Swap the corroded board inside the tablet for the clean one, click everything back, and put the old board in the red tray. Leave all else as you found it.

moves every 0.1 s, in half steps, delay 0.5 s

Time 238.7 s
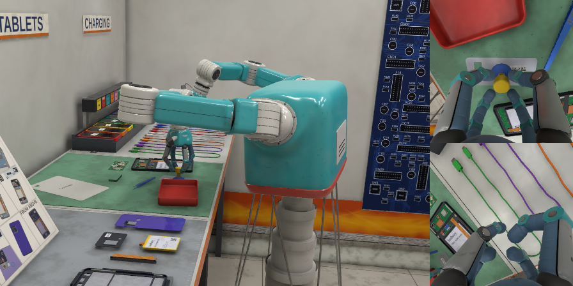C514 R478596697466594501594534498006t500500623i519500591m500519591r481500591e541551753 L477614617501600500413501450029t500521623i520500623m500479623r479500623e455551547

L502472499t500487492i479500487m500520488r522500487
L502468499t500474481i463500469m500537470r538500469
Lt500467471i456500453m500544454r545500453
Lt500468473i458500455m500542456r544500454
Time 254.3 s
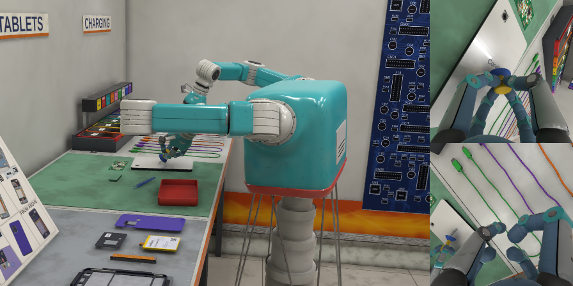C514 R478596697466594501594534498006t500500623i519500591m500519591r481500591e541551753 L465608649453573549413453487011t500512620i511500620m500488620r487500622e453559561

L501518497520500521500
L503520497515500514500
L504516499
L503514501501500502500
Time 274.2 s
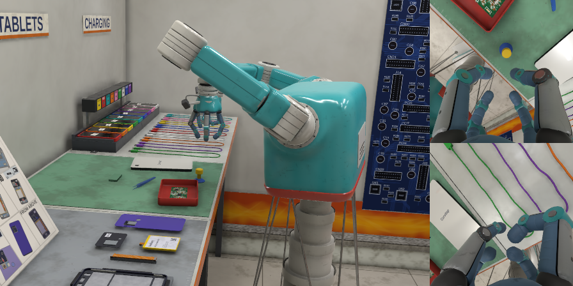C514 R491596691466594501594534498006t500500623i519500591m500519591r481500591e555551747 L498586616501600500400501504038t500526623i526500623m500474623r474500623e481515547

done
